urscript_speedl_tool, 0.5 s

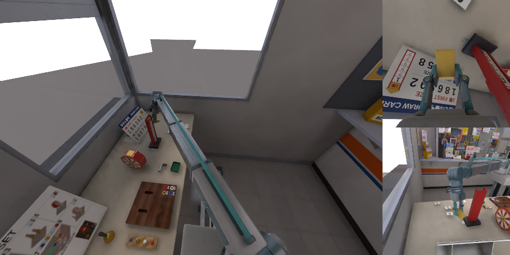R -318 691 841, -27 96 -11, 37 0 -93, 32. Camera 1597, 0 68 73, 100 0 0

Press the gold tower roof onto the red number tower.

speedl(in_tool([-0.042, 0.016, -0.144, 0.38, -0.01, 1.26]), a=5)
rq_move(205)
